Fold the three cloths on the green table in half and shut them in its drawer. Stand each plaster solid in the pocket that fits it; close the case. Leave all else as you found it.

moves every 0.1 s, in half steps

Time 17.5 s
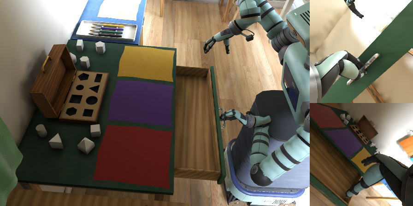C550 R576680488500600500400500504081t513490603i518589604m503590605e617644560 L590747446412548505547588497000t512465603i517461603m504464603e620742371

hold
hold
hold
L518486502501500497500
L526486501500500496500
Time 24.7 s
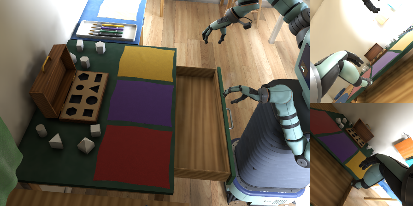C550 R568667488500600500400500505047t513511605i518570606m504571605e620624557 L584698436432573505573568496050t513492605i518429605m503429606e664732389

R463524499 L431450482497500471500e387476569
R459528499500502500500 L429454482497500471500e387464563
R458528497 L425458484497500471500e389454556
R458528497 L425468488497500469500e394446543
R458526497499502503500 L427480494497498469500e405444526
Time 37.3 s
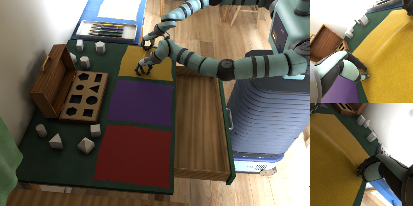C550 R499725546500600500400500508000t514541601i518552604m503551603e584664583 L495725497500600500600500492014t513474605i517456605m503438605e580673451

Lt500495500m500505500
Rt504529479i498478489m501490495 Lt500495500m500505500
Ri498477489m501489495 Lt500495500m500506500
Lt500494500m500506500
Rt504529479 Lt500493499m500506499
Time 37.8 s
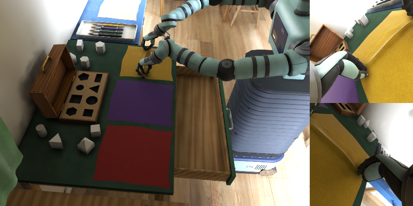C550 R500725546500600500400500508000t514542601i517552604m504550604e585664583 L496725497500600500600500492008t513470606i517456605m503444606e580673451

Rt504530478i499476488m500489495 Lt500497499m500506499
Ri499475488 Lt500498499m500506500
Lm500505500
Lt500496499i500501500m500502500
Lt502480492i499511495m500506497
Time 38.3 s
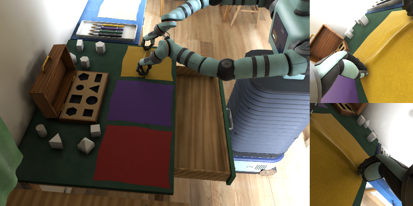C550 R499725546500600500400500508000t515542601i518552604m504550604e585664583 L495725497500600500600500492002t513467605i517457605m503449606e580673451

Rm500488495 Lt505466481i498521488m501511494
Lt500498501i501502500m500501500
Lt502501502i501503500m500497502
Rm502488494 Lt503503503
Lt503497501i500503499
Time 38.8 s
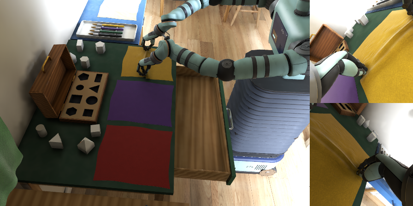C550 R499725546500600500400500508000t515542601i518552604m503549604e585664583 L496725497500600500600500492000t510462604i518458605m503451605e580674451

Lt505484493i498511495m500505498
Lt507469482i497521488m501511495
Lt510459471i496528482m501516493
Rt504531477 Lt510463473
Lt509466475i497523484m501515492
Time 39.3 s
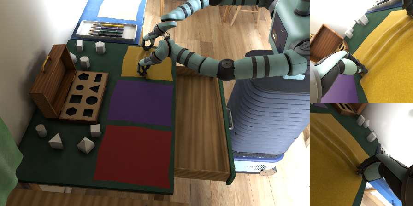C550 R499725546500600500400500508000t515542601i518552604m505549604e585664583 L496725497500600500600500492000t510450600i517465603m501455604e580673451

Li497521485m503514493
Lt509473479m503510494
Lt509474480
hold
R502496499 L504494499i497520486
R502492499 L504488499
R504488499i498474487 L504484499
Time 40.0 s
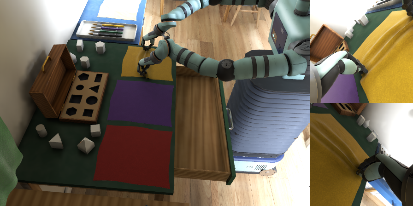C550 R499725546500600500400500508000t515542601i518553605m505549604e584664583 L495724497500600500600500492000t510447599i517466602m502456603e580673451

R504482500 L504482499
R504480500 L504480500
R504482500 L506480500
R502486499 L506484498
R502488499 L504488499t507482484i498517489m502509495
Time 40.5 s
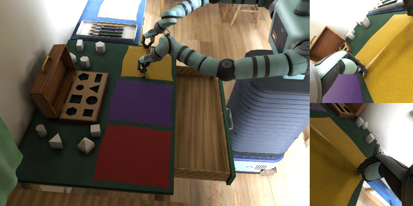C550 R499721546500600500400500508000t515542601i518553605m505549604e584661584 L496720496500600500600500492000t510447599i517466602m502456603e579672449

R504490499 Lt506488489i499511493m502506497
L504494499t504495494i500506497m502504498
Lt503503499i501500500m502501500
Lt501510504i502496502m501498501
Lt501513506i503493503m501497501
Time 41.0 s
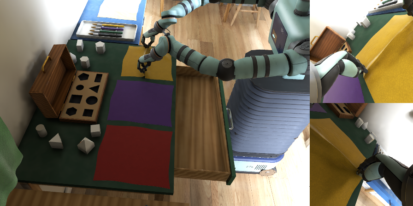C550 R499720546500600500400500508000t515542601i518553605m505549604e584661584 L496720496500600500600500492000t511449597i518465603m503457604e579671449

Lt500512507i502494502
R504498500 Lt499512507i502494501
hold
Lt498512506i503495500
Lt497513506m500498501
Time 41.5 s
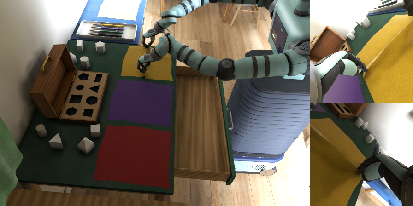C550 R500720546500600500400500508000t515542601i518553605m505549604e584661584 L496720496500600500600500492000t512449599i519463601m503456604e579672449

Lt497513506i503494501
hold
Lt496513505m500496502
Lt496521506i502490502m500490502
Lt496530506i502477503m499485502
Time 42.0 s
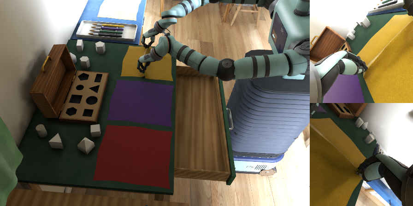C550 R500720546500600500400500508000t515542601i518553605m505549604e584661584 L496720496500600500600500492000t511459604i522456603m503452605e579672449

Lt497532504i502473501m499482501
Lt499525500i500480500m500484500
Lt501514499i499490500m501490500
Li498497501
Lt502502499i497500501
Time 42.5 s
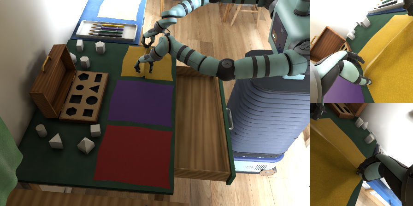C550 R500720546500600500400500508000t515542601i518553605m505549604e584661584 L496720496500600500600500492044t510489606i522431605m503434606e579672449

hold
Li498501500
Lt501500499
Li499501500
hold
Lt501499500i499501501
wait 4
L504496500
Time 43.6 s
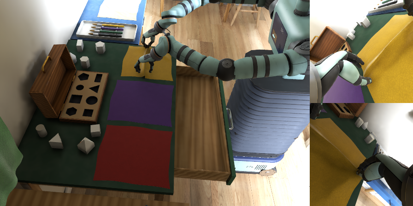C550 R500720546500600500400500508000t515542601i518553605m505549604e584661584 L496720497500600500600500492042t512488605i518433606m503434606e579672449

L509496501501500504500
L511496502500500506500
L513496499
L513496501
L511496502
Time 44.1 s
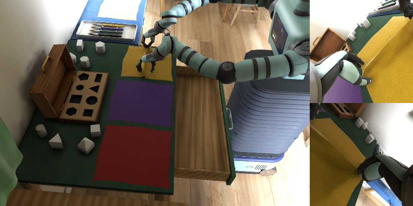C550 R500720546500600500400500508000t515542601i518553605m505549604e584661584 L498720497497600500600503492042t512488605i518433606m503434606e579673446

L510496503
L509498501
hold
L504500499
L504504499
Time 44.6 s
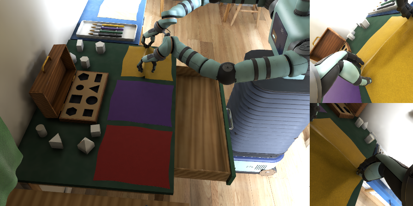C550 R500720546500600500400500508000t515542601i518553605m505549604e584661584 L499720498497600500600503492042t512488605i518433606m503434606e580673446

L504508500
L504510500e499498509
L504510499
L502508499
L502508499
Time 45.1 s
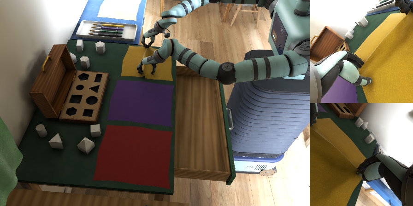C550 R500720546500600500400500508000t515542601i518553605m505549604e584661584 L498724498497600500600503492042t512488605i518433606m503434606e580674446

L504504499
L504502500
L504502500
hold
L504502499t501501500
hold
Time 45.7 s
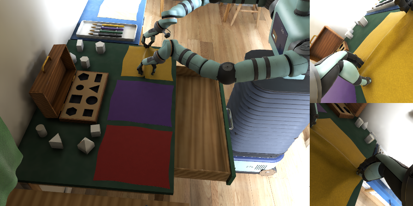C550 R500720546500600500400500508000t515542601i518553605m505549604e584661584 L499725498497600500600503492041t512487605i518433606m503434606e580674447

Lt502502500
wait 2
Lt501496500i500505500m500505500
Lt501495500
Li500506500m500506500
Li500507500m500506500
L502502499t501495500i500507500m500506500
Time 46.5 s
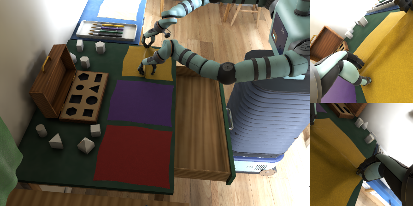C550 R500720546500600500400500508000t515542601i518553605m505549604e584661584 L499725498497600500600503492034t512486605i518440606m503440606e580674447

Li500507500m500506500
Li500507500m500506500
Lt501494500i500507500m500506500
Lt501493500i500507500m500506500
Lt501498500i500508500m500506500
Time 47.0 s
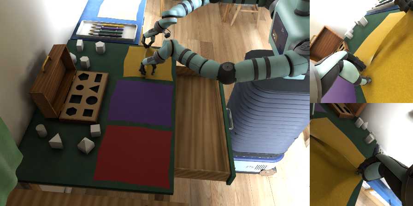C550 R500720546500600500400500508000t515542601i518553605m505549604e584661584 L499725498498600500600502492024t512486605i518450606m503449606e580674447

Li500508499m500506499
Li499508498m500506499
Li499508498m500506500
Lm500505500
Li500503499m500505500
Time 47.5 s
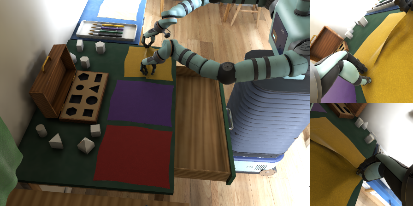C550 R500720546500600500400500508000t515542601i518553605m505549604e584661584 L499725498497600500600503492015t512486605i518460605m503456606e580674447

Lt501492499i500501500m500502499
Lt502483497i499505498m500504498
Lt502477495i499509496m501506497
Lt502477493i499512494m501508496
Lt501484495m501508497
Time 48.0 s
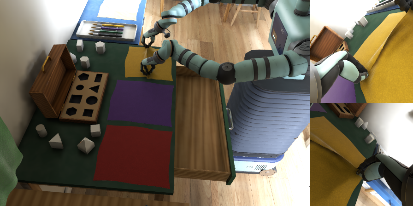C550 R500721546500600500400500508000t515542601i518553605m505549604e584661584 L498725498497600500600503492000t513471603i516464603m504461603e580674447

Li500510495
hold
Lt502486495i499511494m500503499
Lt502485495m500504499
hold
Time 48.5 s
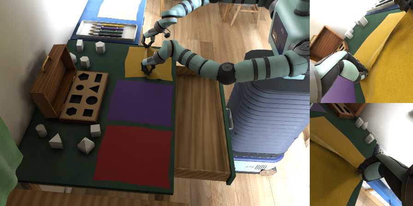C550 R500720546500600500400500508000t515542601i518553605m505549604e584661584 L499725498497600500600503492000t512470603i517465603m505466603e580675447

hold
Lt502484494
hold
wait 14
L504494499501500497500
L504488499
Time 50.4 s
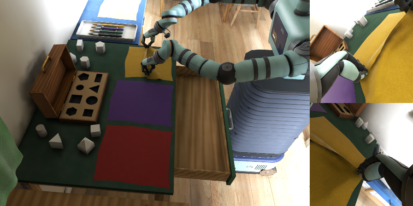C550 R500721546500600500400500508000t515542601i518553605m505549604e584661584 L499725498499600501600502492000t512469603i517464603m504466603e580674447

L502482499499500498500
L502478499i498511494
L504478500
L504480499
L504482499
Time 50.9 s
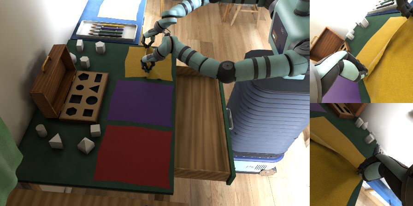C550 R500720546500600500400500508000t515542601i518553605m505549604e584661584 L499720498499600500600501492000t512469603i518464603m504466603e579672447

L504484499i499508496m500498499
Lt502488496i499506497m500497499
Lt501497499i500501500m500495501
Lt500503501i501498501m500495502
hold
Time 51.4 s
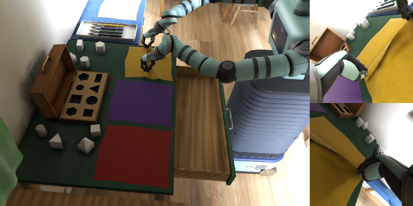C550 R500720546500600500400500508000t515542601i518553605m505549604e584661584 L499719498499600500600501492000t512470603i518460605m503461604e579672446

hold
Lt500509502i501489503m500489503
Lt500523502i501471503m500474503
Lt500532501i500462501m500461500
Lt500527499i499471499
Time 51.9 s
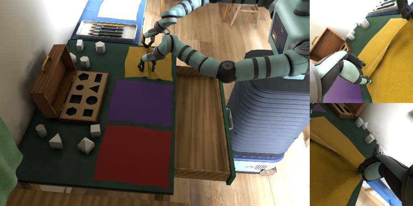C550 R500720546500600500400500508000t515542601i518553605m505549604e584661584 L499719498499600500600501492049t512494606i518433609m503431607e579672446

Lt501516499i499478497m500479498
Li500488497
hold
Li500495498
Li500496498m500500499
Li500496498
Li500496498
Li500496498
Li500496498
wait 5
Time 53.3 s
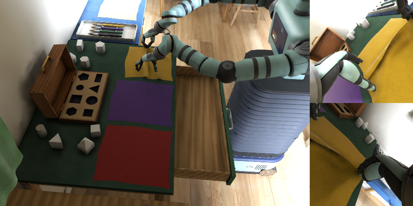C550 R500720546500600500400500508000t515542601i518553605m505549604e584661584 L499719498499600500600501492073t513505605i517421607m503417605e579672446

L506498500
L508502499
L510508498
L511512500
L509512501
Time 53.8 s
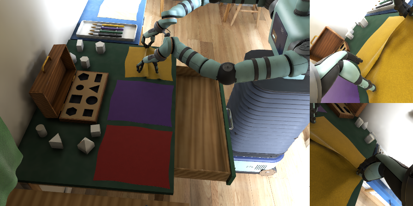C550 R500720546500600500400500508000t515542601i518553605m505549604e584661584 L500722498499600500600501492073t513505605i517420607m503417605e579673445

L506510500
L504510500
L504508499
L504506499
L504504499
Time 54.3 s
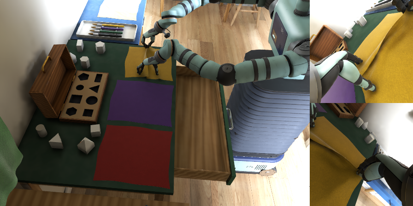C550 R500720546500600500400500508000t515542601i518553605m505549604e584661584 L500725498499600500600501492073t513505605i517420607m503417605e580675446

Lt500499500i500495498m500502500
L504502499t500490502i501500500m500505501
Lt500480502i500506501m500508500
L502502499t501477501i500509501m500508500
Lt500481501i500507501m500505500
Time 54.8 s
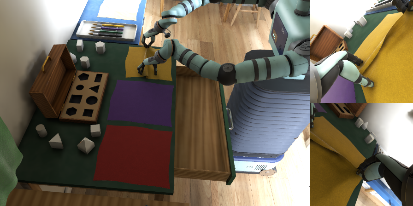C550 R500720546500600500400500508000t515542601i518553605m505549604e584661584 L500725498499600500600501492056t512494607i517426608m503425605e580675446

Lt501489499i500503500
Lt500497499i500497499m500499500
R500498500 Lt501494499i500500499m500501500
Lt501483498i500507499m500505500
Lt501486498
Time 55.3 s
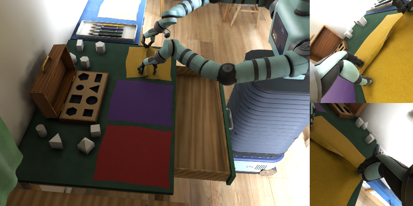C550 R500721546500600500400500508000t515542601i518553605m505549604e584661584 L500725498499600500600501492046t513487606i517428608m503428605e580675446

Lt501492498i500504498
Lt500494498i500507497m500508499
Lt500500499i500506498
Lt500502500i501505499
Lt500501500i501503500m500505500
hold
Lt499504501i500501500m500500501
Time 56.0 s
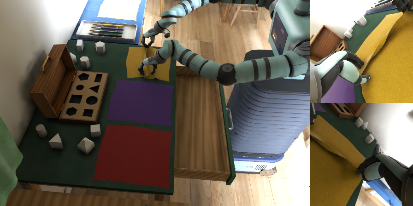C550 R499721546500600500400500508000t515542601i518553605m505549604e584661584 L500725498499600500600501492033t513481604i518434605m503437605e580675446

Lt499510501i500496500m500494501
Lt499515501i500492500m500489500
Lt499516501i500492500m500488500
Lt499517500m500488500
Lt500516499m500494500
Lt500517499i500499500m500499500
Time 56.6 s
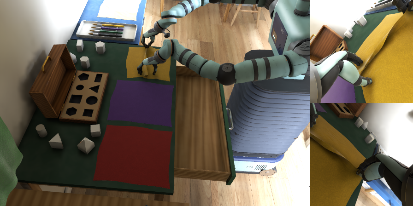C550 R499721546500600500400500508000t515542601i518553605m505549604e584661584 L500725498499600500600501492054t513491605i518426605m503424605e580675446

Lt500515499
Lt500511499
Lm500501500
Lt500487501i500506500m500504500
Lt501473500i500513499m500508500
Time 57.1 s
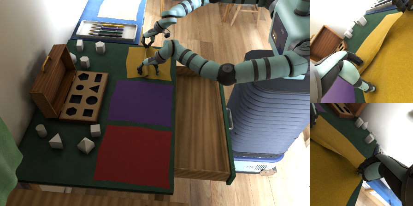C550 R499720546500600500400500508000t515542601i518553605m505549604e584661584 L500725498499600500600501492067t513504604i518425605m503423605e580675446

Lt502465498i500518499m500510500
Li500515498m500510499
Lt501481497m500508499
Lt500491498i500506499m500509499
Lt500498499i500503500m500507500
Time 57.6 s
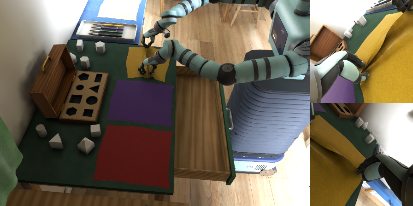C550 R499721546500600500400500508000t515542601i518553605m505549604e584661584 L500725498499600500600501492020t514473602i518444604m503436604e580675446

Lt499507501i500497501m500501501
Lt499516502i500488501m500493501
Lt499519502i500485501m500490501
Li500484501m500490501
Lt500514501m500492501
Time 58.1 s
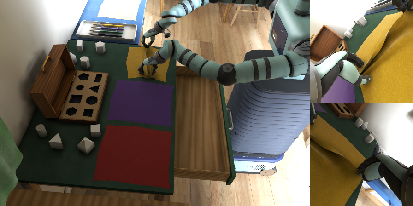C550 R499720546500600500400500508000t515542601i518553605m505549604e584661584 L500725498499600500600501492040t513484604i518431605m503432605e580675446

Lt500513500i500497500m500494500
Lt500513500i500501500
Lt500512500m501496500
hold
Lt500509500
